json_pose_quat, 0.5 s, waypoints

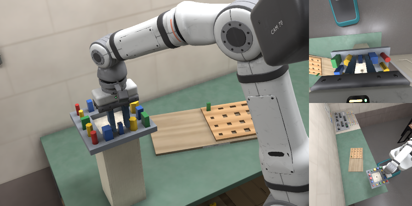R 510 174 1133, 0 0 -100, 11 99 0, 28. Camera -229 483 1738, 72 -41 -56, -54 -84 -7
{"arm": {"position": [0.510, 0.174, 1.133], "rotation": [0.002, -0.053, -0.999, 0.000], "gripper": 0.028}}

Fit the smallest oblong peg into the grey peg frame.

{"arm": {"position": [0.512, 0.170, 1.170]}}
